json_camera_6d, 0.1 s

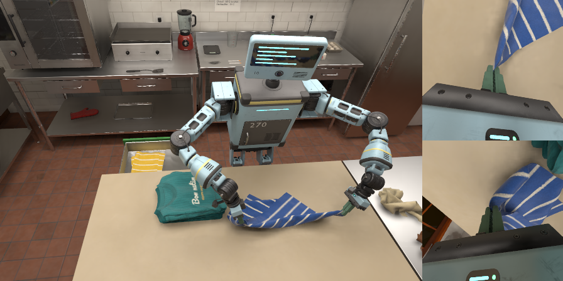R 141 377 1216, 34 80 49, -12 -48 87, 4. L 654 354 1268, -44 81 40, -10 -48 87, 2. Base. Camera 2004, 3 -75 -67
{"right": {"position": [0.141, 0.377, 1.216], "rotation": [-0.934, 0.353, 0.062, -0.123, -0.479, 0.869], "gripper": 0.004}, "left": {"position": [0.654, 0.354, 1.268], "rotation": [-0.893, -0.342, -0.294, -0.101, -0.483, 0.870], "gripper": 0.002}, "base": [0.000, 0.000, 0.000]}

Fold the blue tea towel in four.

{"right": {"position": [0.143, 0.404, 1.215], "rotation": [-0.933, 0.356, 0.061, -0.117, -0.458, 0.881], "gripper": 0.002}, "left": {"position": [0.655, 0.381, 1.267], "rotation": [-0.895, -0.347, -0.281, -0.101, -0.456, 0.884], "gripper": 0.003}, "base": [0.000, 0.000, 0.000]}
